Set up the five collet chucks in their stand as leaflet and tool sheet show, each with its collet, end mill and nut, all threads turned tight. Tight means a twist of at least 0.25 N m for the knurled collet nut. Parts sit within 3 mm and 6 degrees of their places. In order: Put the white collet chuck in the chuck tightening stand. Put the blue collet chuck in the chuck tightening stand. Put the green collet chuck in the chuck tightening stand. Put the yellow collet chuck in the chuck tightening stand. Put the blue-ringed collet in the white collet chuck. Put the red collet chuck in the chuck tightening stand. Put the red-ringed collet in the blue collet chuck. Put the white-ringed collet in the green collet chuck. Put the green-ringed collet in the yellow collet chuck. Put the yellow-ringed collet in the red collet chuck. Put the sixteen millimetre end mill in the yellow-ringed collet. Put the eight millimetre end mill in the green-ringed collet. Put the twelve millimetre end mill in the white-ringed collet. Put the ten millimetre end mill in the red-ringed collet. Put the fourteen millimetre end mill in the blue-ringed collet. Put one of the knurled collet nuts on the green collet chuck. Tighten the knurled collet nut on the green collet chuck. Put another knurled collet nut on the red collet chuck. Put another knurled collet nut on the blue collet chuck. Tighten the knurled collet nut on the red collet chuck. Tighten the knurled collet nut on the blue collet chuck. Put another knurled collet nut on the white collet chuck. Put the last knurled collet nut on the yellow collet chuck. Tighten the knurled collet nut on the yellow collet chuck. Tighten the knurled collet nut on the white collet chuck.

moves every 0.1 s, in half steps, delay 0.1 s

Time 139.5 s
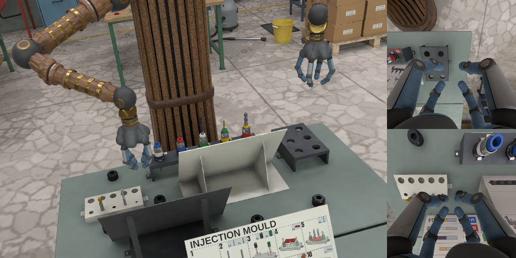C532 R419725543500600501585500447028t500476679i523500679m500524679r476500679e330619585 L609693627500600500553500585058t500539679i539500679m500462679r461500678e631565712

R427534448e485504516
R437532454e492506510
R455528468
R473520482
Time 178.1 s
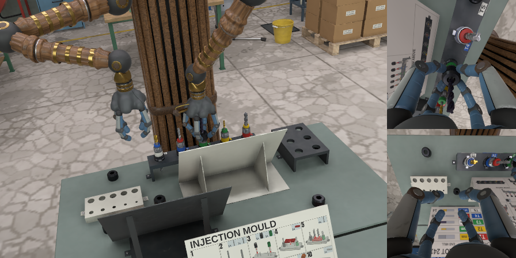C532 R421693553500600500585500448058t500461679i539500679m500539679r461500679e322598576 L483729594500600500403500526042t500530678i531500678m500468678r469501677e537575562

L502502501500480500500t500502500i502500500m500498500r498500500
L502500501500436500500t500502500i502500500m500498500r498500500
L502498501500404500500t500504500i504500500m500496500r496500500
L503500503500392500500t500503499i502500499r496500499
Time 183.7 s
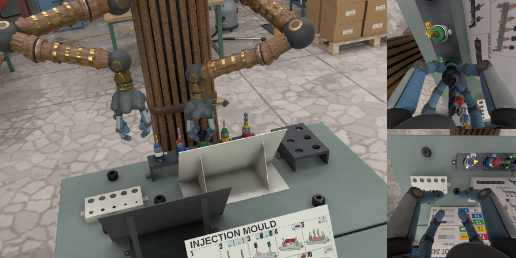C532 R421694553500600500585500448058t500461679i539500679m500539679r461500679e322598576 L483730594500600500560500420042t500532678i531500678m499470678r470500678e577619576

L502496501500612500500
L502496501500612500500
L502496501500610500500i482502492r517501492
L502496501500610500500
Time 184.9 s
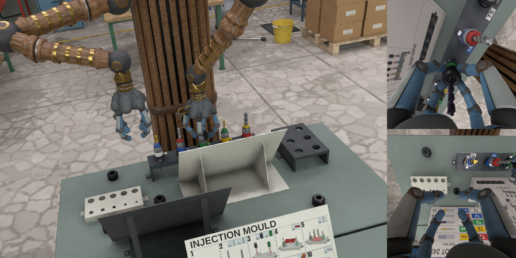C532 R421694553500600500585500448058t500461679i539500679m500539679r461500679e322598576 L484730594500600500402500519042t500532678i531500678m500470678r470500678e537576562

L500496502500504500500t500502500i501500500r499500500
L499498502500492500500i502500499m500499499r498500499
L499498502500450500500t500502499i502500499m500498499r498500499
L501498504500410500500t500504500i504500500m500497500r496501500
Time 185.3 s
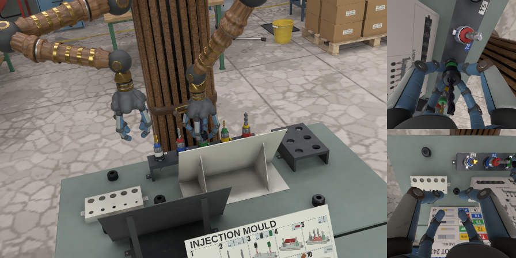C532 R421693553500600500585500448058t500461679i539500679m500539679r461500679e322598576 L483730594500600500403500524047t500534679i533500678m499468678r467499678e537576562

L503500503500394502500t500503500m500497499r497501500
L505500503499392502500r498500500
L503500503498392500500t500501500i502500500m500498500r499500500
L501500504498392500500m500498501r498500501
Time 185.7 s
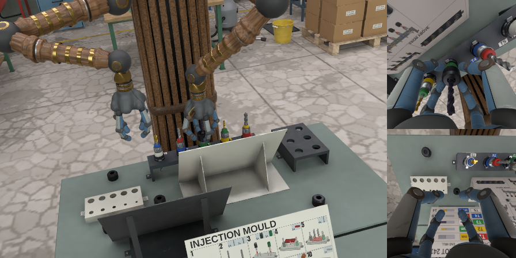C532 R421694553500600500585500448058t500461679i539500679m500539679r461500679e322598576 L483730594500600500413500451053t500537678i537500678m500464677r464500678e554589564

L500500502500392500500m500498501
L500500502500392500500r498500501e561570528
L501500504498392500500t500501501i501500501
L501500504498392500500
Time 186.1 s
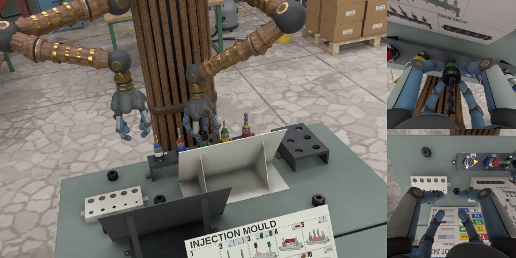C532 R421694553500600500585500448058t500461679i539500679m500539679r461500679e322598576 L483730594500600501477501403056t500538678i538500678m500462678r462500679e569605570

L503500503500392500500t500501500e545576540
L502500501500392500500m500499501
L500500502498392500500
L501502504498392500500
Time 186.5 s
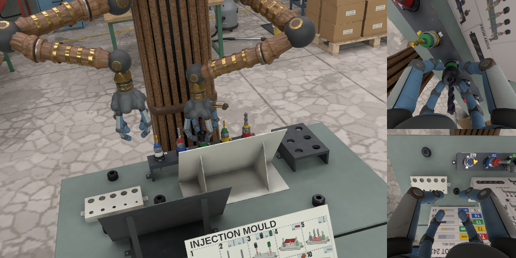C532 R421693553500600500585500448058t500461679i539500679m500539679r461500679e322598576 L483729594500600501556500417058t500539679i539500679m500462678r462500679e579622579

L503500503500392500500e525576551
L500500502500392500500
L500500502498392499500
L501500504498392499500
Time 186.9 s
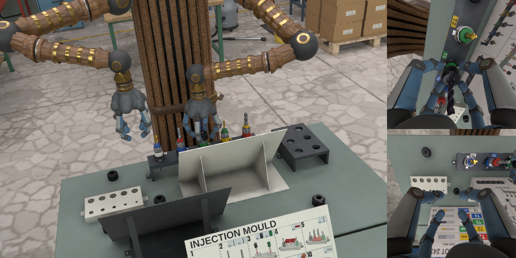C532 R421693553500600500585500448058t500461679i539500679m500539679r461500679e322598576 L483730594500600501599500485059t500539679i539500679m500461679r462500679e586640591

L501500504498392500500
L503500503500392500500
L503500503500392500500
L500500502498392500500e483576574
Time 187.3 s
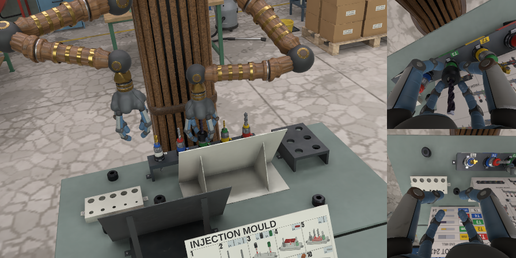C532 R421693553500600500585500448058t500461679i539500679m500539679r461500679e322598576 L483730594500600501578500563059t500539679i539500679m500461679r462500679e587659607

L500500502498392499500
L501500504500392498500
L501500504498392500500
L501500504498392499500
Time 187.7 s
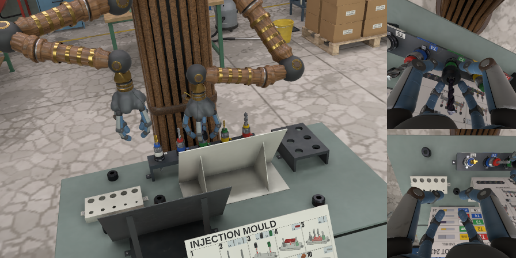C532 R421694553500600500585500448058t500461679i539500679m500539679r461500679e322598576 L483730594500600501506499600059t500539679i539500679m500461679r462500679e581677624

L501500504500392498500e445560577
L501500504500404498500t500497500i496500500m500504500r503500500
L500500502498444499500t500496500i494500500m500506500r505500500e473522531
L500500502498482499500t500496500e501500496
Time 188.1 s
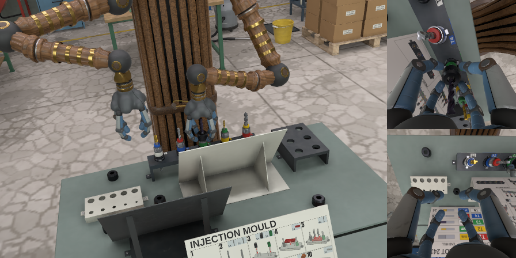C532 R421693553500600500585500448058t500461679i539500679m500539679r461500679e322598576 L483730594500600501433499574057t500539679i538500679m500462679r462500679e571690642

Lt500496500i494500499m500506499r505500500e514488480
L503500503500512500500t500496500r504500500e520482472
L503500503500552500500t500498500i498500499m500501499r500500499
L501498504500590500500t500496498i491500496m500508497r507500497
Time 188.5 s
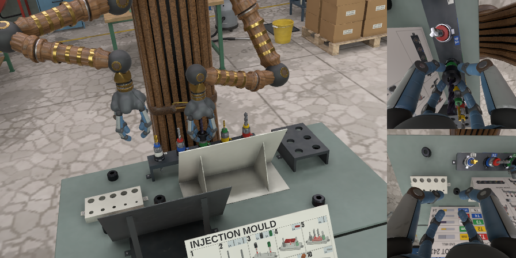C532 R421694553500600500585500448058t500461679i539500679m500539679r461500679e322598576 L483730594500600500429500570046t500534679i533500679m500468679r468500679e572688640

L500498502500608500500t500491495i483501492m501515493r514500493
L500498502500612502500t500487493i478502489m501520490r519500491e547422408
L501498504502612501500t500488494i479502490m501519491
L503498503502610500500
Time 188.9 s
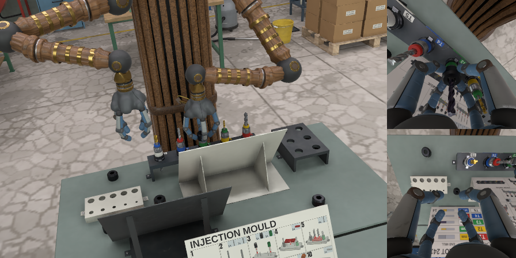C532 R421694553500600500585500448058t500461679i539500679m500539679r461500679e322598576 L483730594501600499495501600042t500532678i531499678m499470678r470500677e582675622

L501496504502610500500
L501496504502608501500
L503496503502598501500
L503496505502590500500e504442452
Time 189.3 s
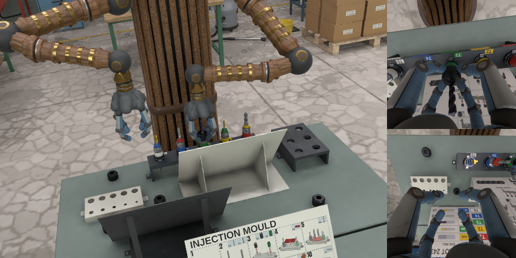C532 R421694553500600500585500448058t500461679i539500679m500539679r461500679e322598576 L483730594500600499570500572042t500532678i531499678m499471678r470500677e586658605

L503496503500592500500
L503498503500600500500
L503498503502608500500
L503496503501610498500
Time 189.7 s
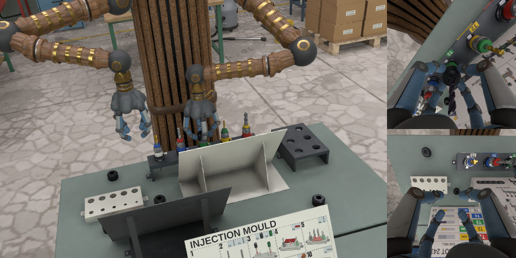C532 R421693553500600500585500448058t500461679i539500679m500539679r461500679e322598576 L483730594500600499600500509042t500532678i531499678m499471678r470500677e586644593

L505496503500610498500
L505496503500610500500e470410444
L505496503502610500500i480503491m502518491r517499492
L504496501501610498500
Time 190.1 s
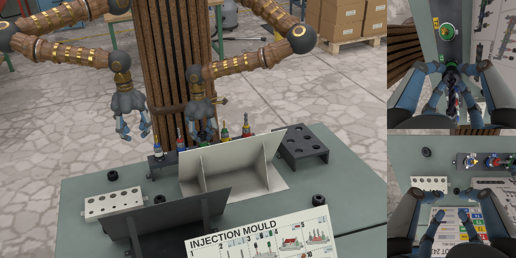C532 R421694553500600500585500448058t500461679i539500679m500539679r461500679e322598576 L483730594500600499574500433042t500532678i531499678m499471678r470500677e580626580

L502496501500610498500
L502496501500610500500e449414459
L504496501500610500500
L504496501500610500500
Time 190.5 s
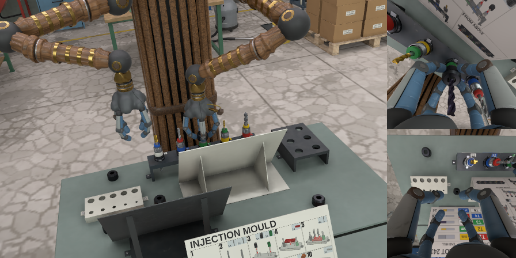C532 R421694553500600500585500448058t500461679i539500679m500539679r461500679e322598576 L483730594500600500500500400042t500532678i531500678m500471677r470500677e570608571

L502496501500610500500
L502498500498610500500
L502496500498586500500
L502496500500542500500
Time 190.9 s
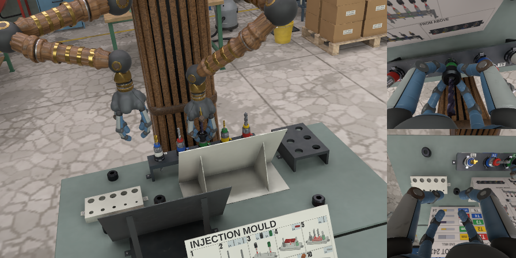C532 R421694553500600500585500448058t500461679i539500679m500539679r461500679e322598576 L483730594500600500426500432042t500532678i531500678m500471677r470500677e557593565

hold
hold
hold
L500498502498546500500e459462492
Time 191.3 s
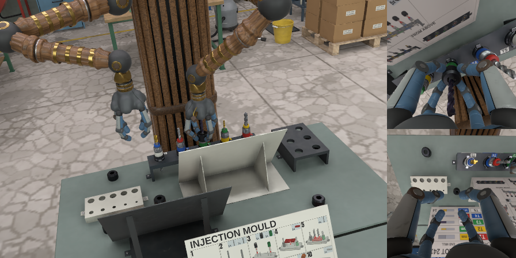C532 R421694553500600500585500448058t500461679i539500679m500539679r461500679e322598576 L484730594500600500415500447042t500532678i531500678m500471677r470500677e554589564

L500498502498592500500
L498496500500602498500
L498496500500596500500t500489495i482502491m501516493r515500493e435452497
L500496502500568500500t500495498i491501497m500507497r507500497e467474500
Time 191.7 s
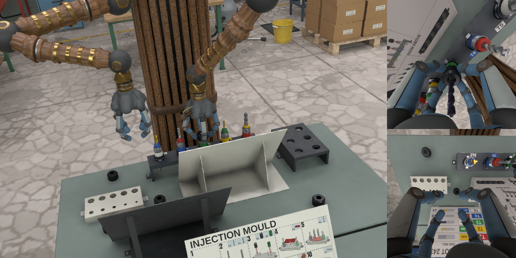C532 R421694553500600500585500448058t500461679i539500679m500539679r461500679e322598576 L484730594501600500400501496042t500532678i531500678m500471677r470500677e541580562

Lt500501500i500501500m500501500r500501500
L500498502500506502500t500501500i501500500m500499500r499500500
Lt500502500i502500500m500499500r499500500
L499498502498468500500t500502499i502500499m500498499r498500499
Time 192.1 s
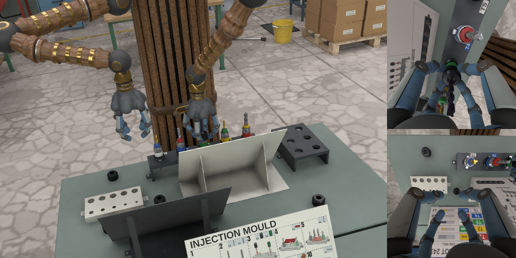C532 R421693553500600500585500448058t500461679i539500679m500539679r461500679e322598576 L484730594500600500403500526045t500534678i533500679m499469678r469500678e537577562

L500498502498424500500t500503499i503500499m501497499r497500499
L503500503500398502500t500501500
L503500503500392502500m500499499r498500500
L503500503500392500500t500500501i502500500m500498500
